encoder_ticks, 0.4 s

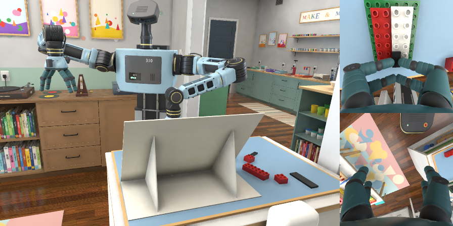R joints 125 64 -108 110 -71 98 135, 426 -280 273, 0 0 -100, 0 100 0, 112, tips 19 -66 131, 19 66 131, -19 66 131, -19 -66 131. L joints 94 59 -115 124 -100 71 -10, 378 210 42, 0 1 -100, 24 -97 -1, 5, tips 19 11 109, 19 -11 108, -19 -6 108, -19 6 108. Torso joints 708. Base. Camera 1323 350 460, -95 -16 -27, -17 98 3
3475,2780,817,3300,1238,3164,3580,112,19,-66,131,19,66,131,-19,66,131,-19,-66,131,3122,2721,739,3455,906,2861,1929,5,19,11,109,19,-11,108,-19,-6,108,-19,6,108,708,0,0,2048

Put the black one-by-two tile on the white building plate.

3475,2779,817,3300,1238,3164,3580,112,19,-66,131,19,66,131,-19,66,131,-19,-66,131,3116,2725,736,3456,894,2852,1925,0,19,8,107,19,-5,105,-19,-3,106,-19,2,106,708,0,0,2048
